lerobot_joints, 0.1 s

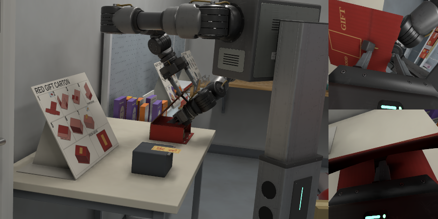R joints 63 4 -122 102 6 -65 95, 443 108 36, 62 48 -63, 61 -79 0, 0. L joints 87 26 -93 110 -64 25 127, 381 56 212, -44 -40 -80, -64 -49 59, 62. Torso joints 851. Base. Camera -1063 1398 506, 75 -64 -20, -64 -77 7
{"right_j1.pos": 63.4, "right_j2.pos": 3.5, "right_j3.pos": -122.5, "right_j4.pos": 101.6, "right_j5.pos": 5.6, "right_j6.pos": -64.8, "right_j7.pos": 95.2, "right_grip.pos": 0, "left_j1.pos": 86.5, "left_j2.pos": 26.0, "left_j3.pos": -92.7, "left_j4.pos": 110.3, "left_j5.pos": -64.1, "left_j6.pos": 24.5, "left_j7.pos": 127.2, "left_grip.pos": 56, "t1.pos": 851.4, "forward.pos": 0.0, "left.pos": 0.0, "turn_left.pos": 0.0}

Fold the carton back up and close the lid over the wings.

{"right_j1.pos": 63.3, "right_j2.pos": 4.9, "right_j3.pos": -121.2, "right_j4.pos": 103.6, "right_j5.pos": 3.2, "right_j6.pos": -64.9, "right_j7.pos": 95.0, "right_grip.pos": 0, "left_j1.pos": 85.8, "left_j2.pos": 24.9, "left_j3.pos": -92.7, "left_j4.pos": 110.9, "left_j5.pos": -63.9, "left_j6.pos": 23.5, "left_j7.pos": 128.4, "left_grip.pos": 56, "t1.pos": 850.8, "forward.pos": 0.1, "left.pos": 0.0, "turn_left.pos": 0.0}
